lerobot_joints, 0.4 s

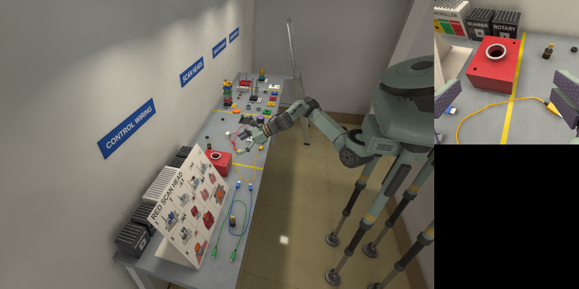R joints 49 104 -66 122 65 -76 -115, 769 153 988, 79 22 -57, 26 -96 -1, 120. Torso joints 522. Base. Camera 515 1004 1672, 32 -73 -61, -93 -36 -5
{"j1.pos": 48.5, "j2.pos": 103.8, "j3.pos": -66.1, "j4.pos": 122.5, "j5.pos": 65.4, "j6.pos": -76.3, "j7.pos": -114.7, "grip.pos": 100, "t1.pos": 522.5, "forward.pos": 0.0, "left.pos": 0.0, "turn_left.pos": 0.0}

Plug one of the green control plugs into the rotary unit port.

{"j1.pos": 38.1, "j2.pos": 103.9, "j3.pos": -72.6, "j4.pos": 113.2, "j5.pos": 59.3, "j6.pos": -71.4, "j7.pos": -115.5, "grip.pos": 100, "t1.pos": 523.4, "forward.pos": 0.0, "left.pos": 0.0, "turn_left.pos": 0.0}
